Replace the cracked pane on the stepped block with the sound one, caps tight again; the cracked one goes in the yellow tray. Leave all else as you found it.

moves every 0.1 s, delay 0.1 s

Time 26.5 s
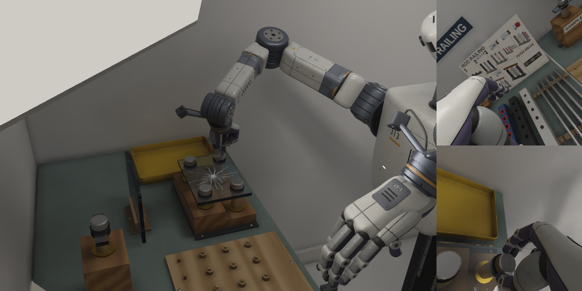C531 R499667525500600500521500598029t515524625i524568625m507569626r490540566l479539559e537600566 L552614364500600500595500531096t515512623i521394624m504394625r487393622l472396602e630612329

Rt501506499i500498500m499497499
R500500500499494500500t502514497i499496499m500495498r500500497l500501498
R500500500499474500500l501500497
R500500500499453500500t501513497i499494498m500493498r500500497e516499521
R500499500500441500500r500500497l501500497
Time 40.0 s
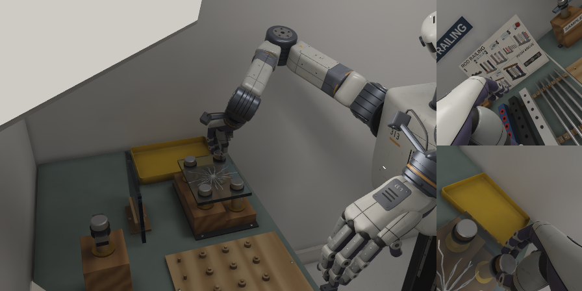C531 R499666525500600500434501575026t515525624i524566625m506568625r490541558l478541553e550605583 L552614364500600500595500531096t515512623i521394624m504394625r487393622l472396602e630612329

R500500501500437500500t500516496i499492498m500495498
R500499501499439501500t501518496i498491498m500494498r500501499
R500499501499442501500t501518495m500493498r500501499l500500499
R499500501499445500500i498490497
R499500501499447500500t500518495r499501499
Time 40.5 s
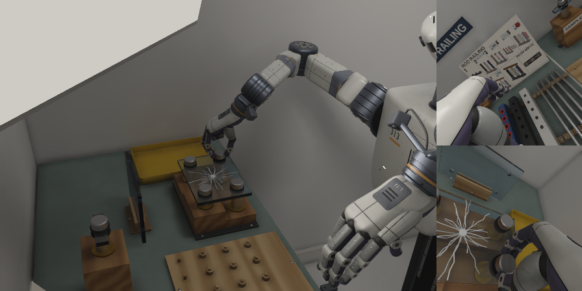C531 R500666525500600501401501485026t515526624i524566626m506568625r490542556l478542551e571622599 L552614364500600500595500531096t515512623i521394624m504394625r487393622l472396602e630612329

R499500501499449500500
R499500501499450500500
R498500501499450500500
R498500501499449499500
R498499501499446499500
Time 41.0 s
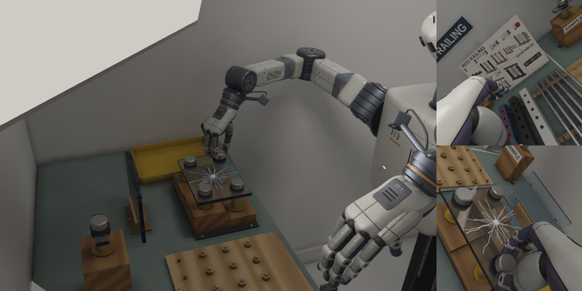C531 R500666525500600501446501416026t516526624i524566625m506567625r489543556l478542551e572623599 L552614364500600500595500531096t515512623i521394624m504394625r487393622l472396602e630612329

R498500501499443499500
R498500500499441499500e459475476
R498499500499438499500t498517495
R498499500500437499500
R498500499500436499500
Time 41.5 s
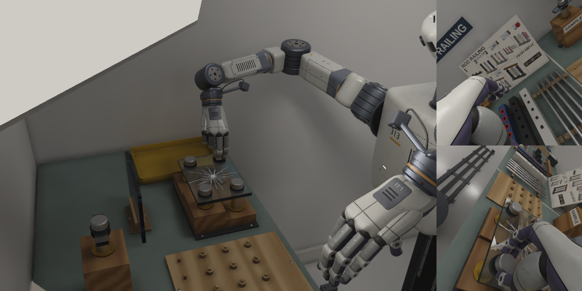C531 R500666525499600500538500407026t515527624i524567626m506568625r489543556l478542551e553613588 L552614364500600500595500531096t515512623i521394624m504394625r487393622l472396602e630612329

R498499499500437499500e457487459
R499499499500437499500e463484459
R499499498501437499500
R499499498501437499500e475490466
R499499498501437499500e481492472
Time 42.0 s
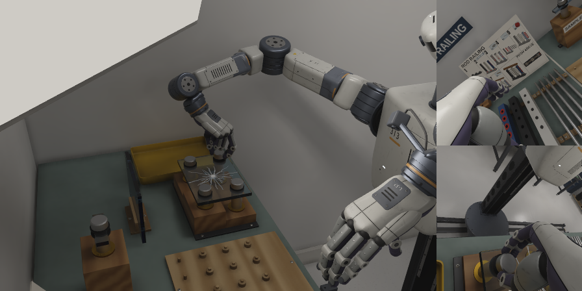C531 R499666525499600499600501496026t513527624i524566625m506568625r489543556l478542551e537608571 L552614364500600500595500531096t515512623i521394624m504394625r487393622l472396602e630612329

R500499498501441499500e488489479
R500497498501462499500
R500495499501484499500
hold
Rt502514497i499491498m500493498
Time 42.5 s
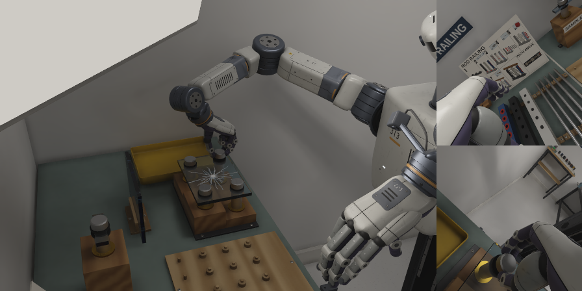C531 R499665525500600500587500549026t512527624i524566625m506569626r489543556l478542551e534605565 L552614364500600500595500531096t515512623i521394624m504394625r487393622l472396602e630612329

Rt502511497i499492498m500494498
hold
Rt503512497
R501494500e502492499
R501485500e503483496
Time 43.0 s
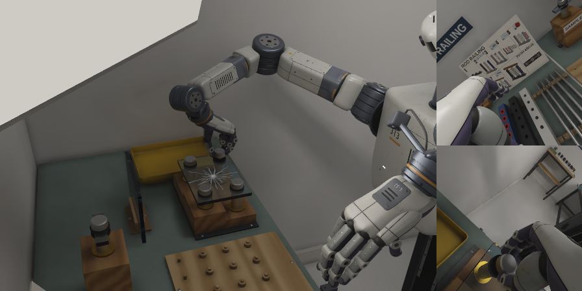C531 R499665525500600500587500549026t514526624i524566625m506568625r489543556l478542551e535604565 L552614364500600500595500531096t515512623i521394624m504394625r487393622l472396602e630612329

R502481495500509500500e503481495
R505483487500524500500t502514497e503488498
R509490479500541500500t502515497i498491498e503496503
R511495474500552500500t502517496m500493498e507501511
R513499471500558500500t502518495i498490497m500493497e511508520
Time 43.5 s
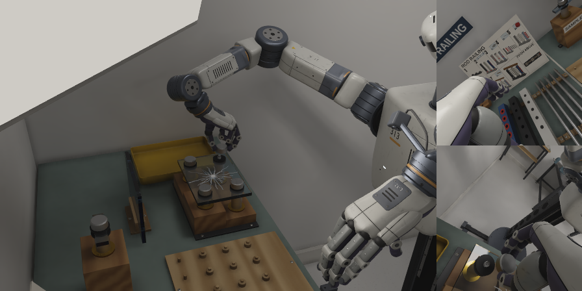C531 R503658517500600501600500496026t514526624i524566626m506568625r489543556l478542551e536599565 L552614364500600500595500531096t515512623i521394624m504394625r487393622l472396602e630612329

R514499470499561500500e516516529
R514499470499561500500e521519534
R513499470499561500500
R513499470499561500500
R514499470499561500500
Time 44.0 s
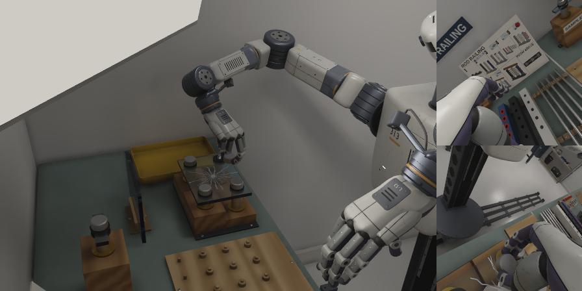C531 R508658504500600501559501419026t514526624i524566626m506568625r489543556l478542551e546605580 L552614364500600500595500531096t515512623i521394624m504394625r487393622l472396602e630612329

R513499471499557500500e528504526
R512499473499553500500e523500519
R511499475499548501500e517493511
R510499478499543501500
R509499480499540501500
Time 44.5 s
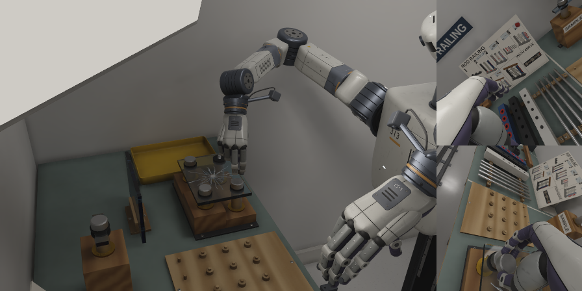C531 R514658491500600501472501404026t514526624i524566626m506568625r489543556l478542551e555604587 L552614364500600500595500531096t515512623i521394624m504394625r487393622l472396602e630612329

R509499480499538500500e497488494
R511499475500534500500e486488485
R514499468500529500500e476483474
R518499457500522500500e469473460
R521499448499516500500e466465446
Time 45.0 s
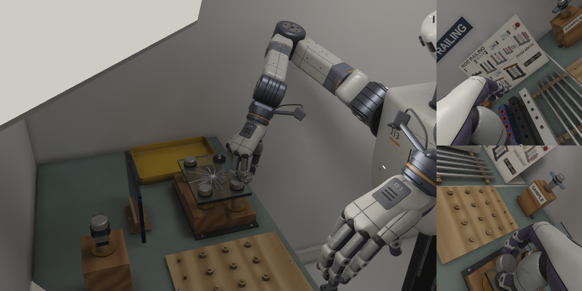C531 R520658478500600501432501426026t514526624i524566626m506568625r489543556l478542551e548596578 L552614364500600500595500531096t515512623i521394624m504394625r487393622l472396602e630612329

R524499443499512500500e466464435
R525499442499511500500e469467428
R526499441500510500500e475470422
R525499441500510500500e482475419
R525500442500510500500e489480418
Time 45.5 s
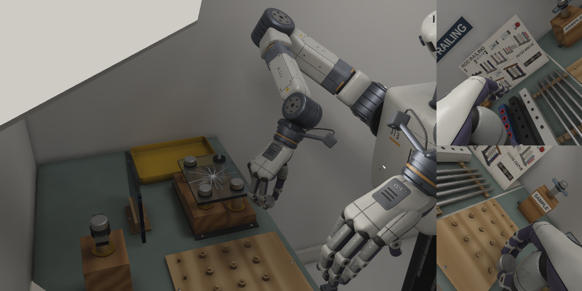C531 R533657448500600500419500441026t514526624i524566626m506568625r489543556l478542551e535581543 L552614364500600500595500531096t515512623i521394624m504394625r487393622l472396602e630612329

R525502442499511500500e494485418
R524513446499512500500e498494419
R522526451499512500500e500505421
R516542463500512500500e498518430
R511552474500511500500e497527440
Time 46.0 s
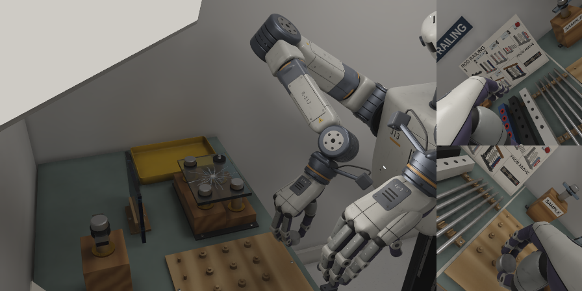C531 R543666426500600500410500456026t514526624i524566626m506568625r489543556l478542551e533580505 L552614364500600500595500531096t515512623i521394624m504394625r487393622l472396602e630612329

R507555485500510500500e496531453
R505550490499508500500e494536465
R503538494499506500500e490539479
R501528497500504500500e487539492
R500520499e489532498
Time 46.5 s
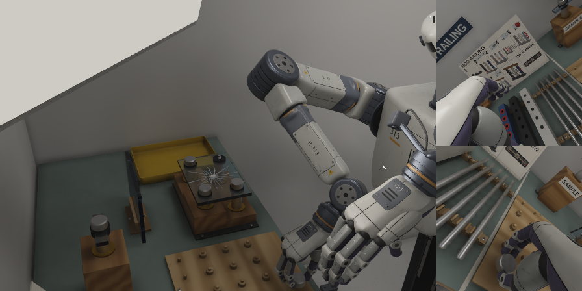C531 R545688421500600500405500467026t514526624i524566626m506568625r489543556l478542551e530597490 L552614364500600500595500531096t515512623i521394624m504394625r487393622l472396602e630612329

R500516500t503515496m500494498e492525500
R500510500t501506499i499496499m500498499e496515500
Rt500499500i500501500m500501500
Rt499497500i500503500m500503500
Rt500496500i500505500m500505500
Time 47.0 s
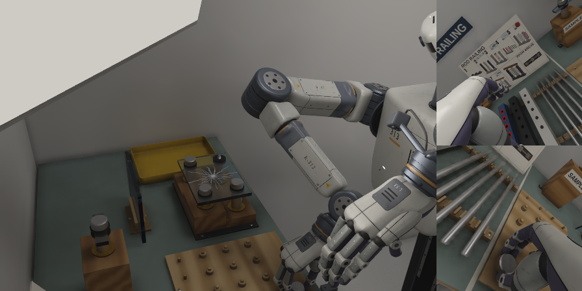C531 R545692421500600500405500468030t514524624i524568626m506570625r489543556l478542551e527604490 L552614364500600500595500531096t515512623i521394624m504394625r487393622l472396602e630612329

Rt500493500i500510500m500508500r500499504l501499503
Rt501494500i500507500m500505500r500499503
Rt501496500r500498507l501498506
Rt501499500r500499504l500499504
hold
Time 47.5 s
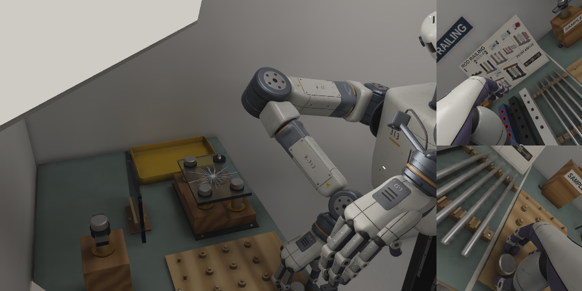C531 R545692421500600500405500468043t515518624i524576626m506576625r490541562l478540557e527604490 L552614364500600500595500531096t515512623i521394624m504394625r487393622l472396602e630612329

Rr500500502l500500502
hold
Rr500500502l501500502
Rr500500502
hold
Rl500500501
R500497500t500499500i500501500m500501500r500500501
R500489500
R499478501500503500500
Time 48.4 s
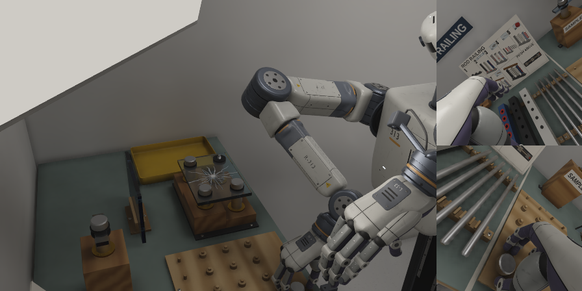C531 R545691421500600500405500468044t515517624i524576626m506577625r490541566l478539559e528603490 L552614364500600500595500531096t515512623i521394624m504394625r487393622l472396602e630612329

R498467504500509500500
R496457506500517500500e506475506
R494449509500524500500e509471505
R490447513500529500500e509471507
R485452522500533500500e506476512
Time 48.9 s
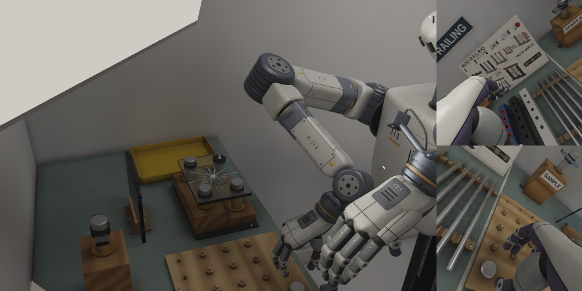C531 R543673424500600500400500492045t515517624i524577626m506577625r490541566l478539560e530592493 L552614364500600500595500531096t515512623i521394624m504394625r487393622l472396602e630612329

R478460531501535500500e503481518
R473475540501535500500e498488525
R469487546501534500500e495494531
R466496549500532500500e492500536
R466500549500530500500e496497535
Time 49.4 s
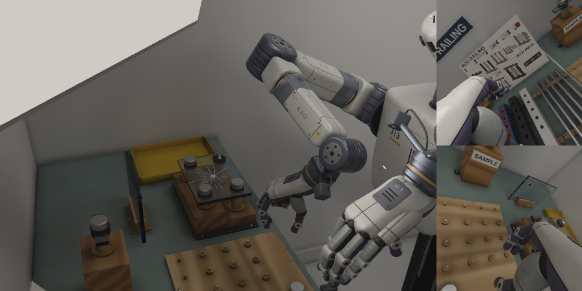C531 R530658443500600499414500551045t515517624i524577626m506577625r490541566l478539560e529586506 L552614364500600500595500531096t515512623i521394624m504394625r487393622l472396602e630612329

R466502549501530500500e504485531
R467501548501530500500e509478527
R467499548501530500500e506486528
R467500549500530500500e500498531
R467501549500530500500
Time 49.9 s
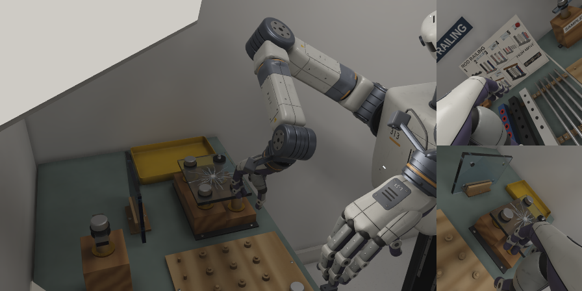C531 R515659464500600500444500583045t515517624i524577626m506577625r490541566l478539560e531581521 L552614364500600500595500531096t515512623i521394624m504394625r487393622l472396602e630612329

R466501549500530500500
R467501548501529500500
R467500549501529500500
R467500548501529500500e500509524
R467501548500530500500e500509521
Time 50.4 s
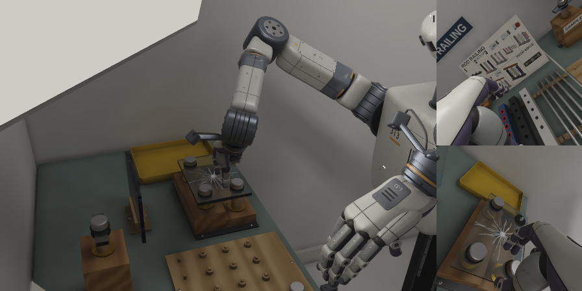C531 R499659487500600500490500600045t515517624i524577626m506577625r490541566l478539560e530586535 L552614364500600500595500531096t515512623i521394624m504394625r487393622l472396602e630612329

R467501548500530500500e500510518
R467501548500530500500e498512516
R467501548501529500500
R471504544501527500500
R478507533501521501500
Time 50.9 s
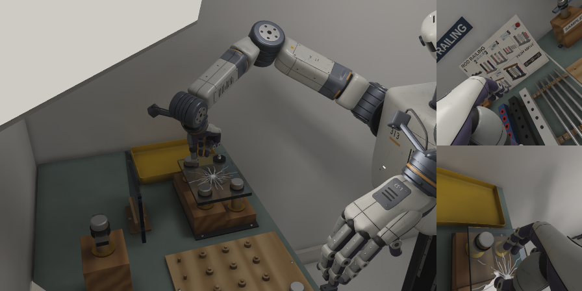C531 R483659510501600500539500592045t515517624i524577626m506577625r490541566l478539560e528592543 L552614364500600500595500531096t515512623i521394624m504394625r487393622l472396602e630612329

R486508520500514501500
R493504509
hold
hold
hold
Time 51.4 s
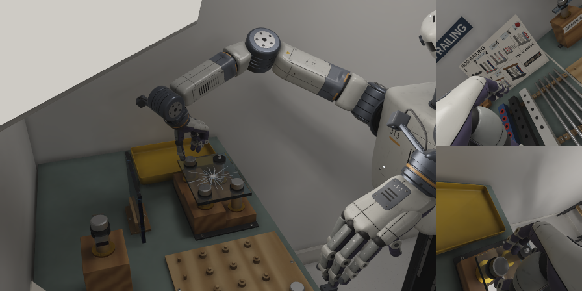C531 R478662518500600500554500584045t515517624i524577626m506577625r490541566l478539560e528595543 L552614364500600500595500531096t515512623i521394624m504394625r487393622l472396602e630612329

R501506499
R501511499501500500500
R501515499
R500514499
R500510500
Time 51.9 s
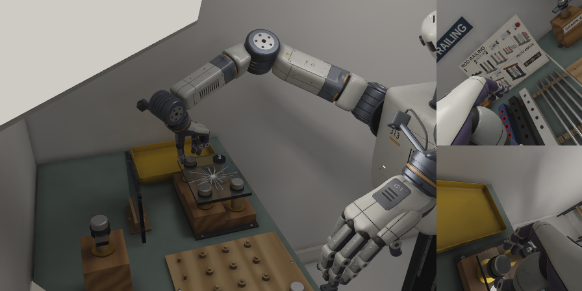C531 R478666518500600500554499584045t515517624i524577626m506577625r490541566l478539560e527597543 L552614364500600500595500531096t515512623i521394624m504394625r487393622l472396602e630612329

hold
hold
Rt500506500i500493500m500494500
Rt500512500i500488500m500488500
Ri500492500
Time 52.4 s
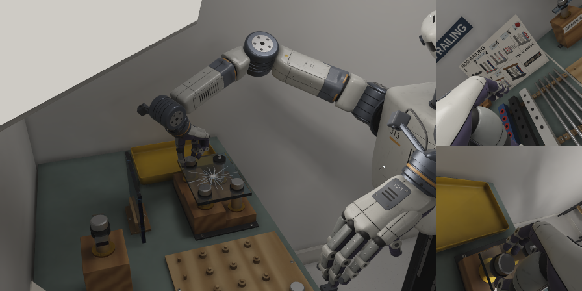C531 R478667518500600500554500584030t515524625i524569626m506569625r490541566l478539560e527597543 L552614364500600500595500531096t515512623i521394624m504394625r487393622l472396602e630612329

Rt501506499i499497499m500498499
Rt501513497i499494498m500497498r500500497l501500498
Rt502521494i498490497m500493497
R500500500500496500500t502521493i499489497m500491497l501501497
R500500500500477500500t502522493i498488497m500490497r500500497e506490506
R500499501500456500500m500490497l501500498
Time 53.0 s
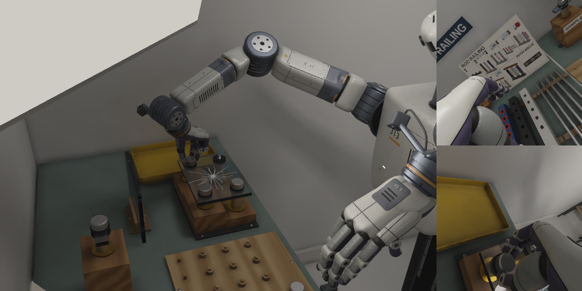C531 R478668517500600500551500586026t515527624i524568625m506568624r490541563l479540557e527596544 L552614364500600500595500531096t515512623i521394624m504394625r487393622l472396602e630612329

R501499501500442500500r500500497l500500498
R500500501500437500500r500500497l500500498e518496539
R500500500499437500500e520510550
R500500500499437500500r500501497l500501498e522525557
R500500500499438500500
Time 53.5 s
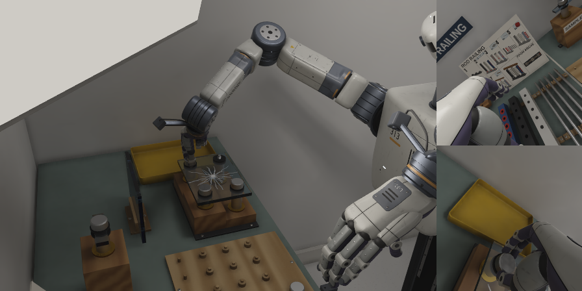C531 R478668517500600500459500591026t516527624i524567625m506567625r490541559l478540554e535597563 L552614364500600500595500531096t515512623i521394624m504394625r487393622l472396602e630612329

R500499500500437500500e532530556
R499499500500437500500t500522493r500501498l500501498
R499500500500437500500
R500499500500441501500
R500500500499445500500
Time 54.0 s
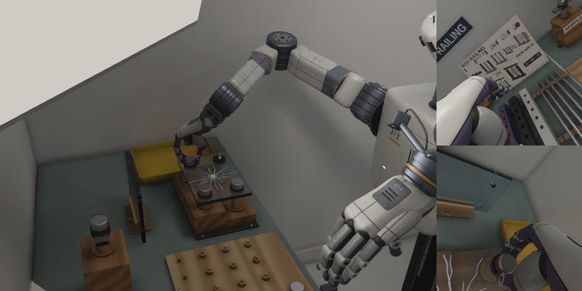C531 R479667518501600501401501511026t515526624i524567625m506567625r490542556l478542551e551610585 L552614364500600500595500530096t515512623i521394624m504394625r487393622l472396602e630612329

R499500500499449500500e520511517
R499499500499453500500
R499499500500454500500
R499499500500455500500
R499499500500454500500e491509495
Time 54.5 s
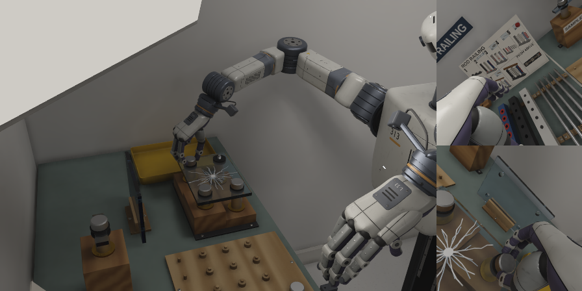C531 R479667518501600500424501435026t515526624i524567625m506567625r490542556l478542551e556614590 L552614364500600500595500531096t515512623i521394624m504394625r487393622l472396602e630612329

R499499499500454500500e484513490
R499500499500449500500
R499500499500444500500
R499499499500439500500
R499500499500437499500
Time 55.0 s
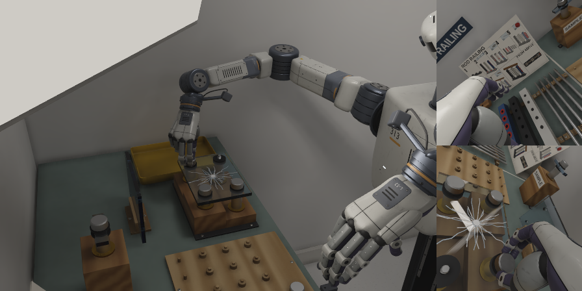C531 R478667518499600500496500400026t516526624i524567625m506567625r490542556l478542551e544618581 L552614364500600500595500531096t515512623i521394624m504394625r487393622l472396602e630612329

R500500499501436499500
R500500499501436499500e460494445
R500500499501436499500
R500499499501436499500t499522493i499489497r500501500e473490447
R500500498502442499500e481485454
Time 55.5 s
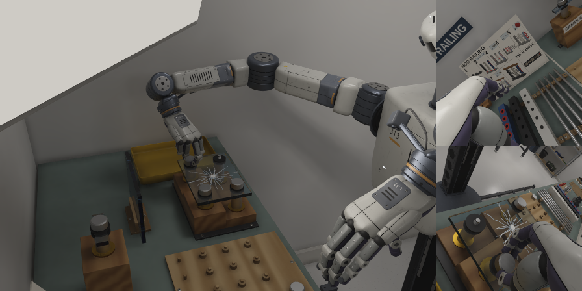C531 R478667518499600499584500446026t516527624i524567625m506567625r490542556l478542551e528617557 L552614364500600500595500531096t515512623i521394624m504394625r487393622l472396602e630612329

R500499499502448500500e487473461
R500499499502456500500t499516496i499492498m500494498e493471469
R501499500502471499500t500504499i499498499m500498499
R500499500502490499500t500499500i500501500m500501500
R500500500501520500500t500497500i499503500m500503500e502498505
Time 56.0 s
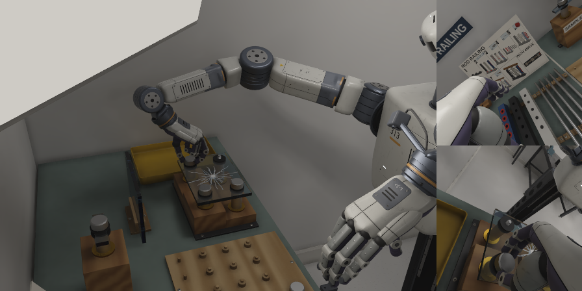C531 R478667518500600499599500512027t516526624i525568625m506568625r490543556l478542551e524608546 L552614364500600500595500531096t515512623i521394624m504394625r487393622l472396602e630612329

R500500500501545500500t500495500i500505500m500505500r500499500
R501499501500560500500t499492500i499507500m500508500r500500503l500500503
R501500501500563500500m500505500r500500504l501498505
R501500501500564500500t499497500i499503500r500499504l501498506
R501500500500563500500r500498506l500499503
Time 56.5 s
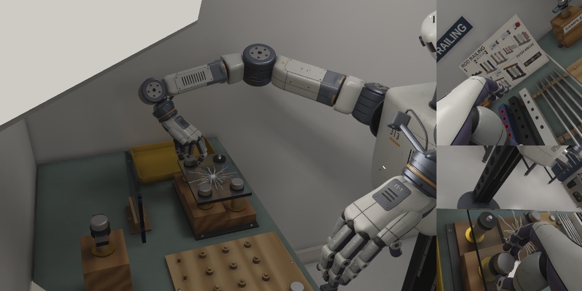C531 R478667518499600501572501430043t515518624i524576625m506576625r490542560l478540556e531610562 L552614364500600500595500531096t515512623i521394624m504394625r487393622l472396602e630612329

R501499500500564500500l500500502
R501499500500563500500r500499505l500500502
R501499500499561500500r500500502
R501500500499559501500
R501500500499554501500r500500501
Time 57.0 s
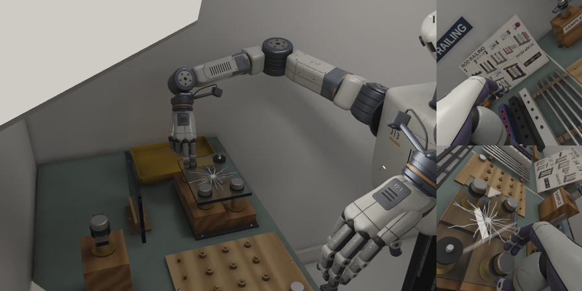C531 R478667518501600501488501401043t515518624i523576625m506576625r490540566l478540559e549612584 L552614364500600500595500531096t515512623i521394624m504394625r487393622l472396602e630612329

R501500499499548501500l501499501
R501499499500544500500
R500500499500543500500
R500500499500542500500e504502503
R500500500500543500500e498508500
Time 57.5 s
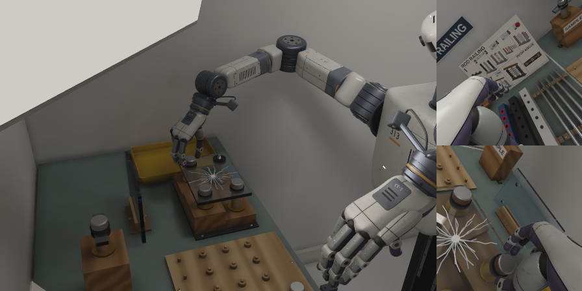C531 R478667518500600500422500438043t515518624i523576625m506576625r490540566l479539560e556612590 L552614364500600500595500531096t515512623i521394624m504394625r487393622l472396602e630612329

R500500500500547500500
R499500500500550501500
R499500499500555501500
R499500500501559500500
R499500500501563500500
